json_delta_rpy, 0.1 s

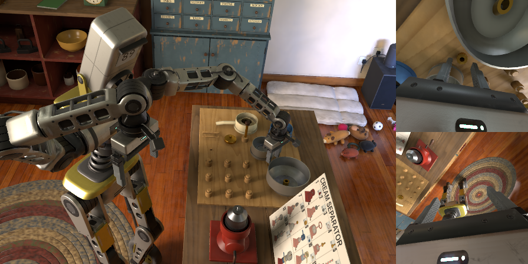R 354 -193 1330, 0 0 -100, 0 -100 0, 110. L 445 531 841, 0 0 -100, -25 -97 0, 44. Base. Camera 840 -676 2036, -41 63 -66, 82 57 4

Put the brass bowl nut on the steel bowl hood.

{"left": {"position": {"x": 0.0, "y": 0.4, "z": -1.7}}}
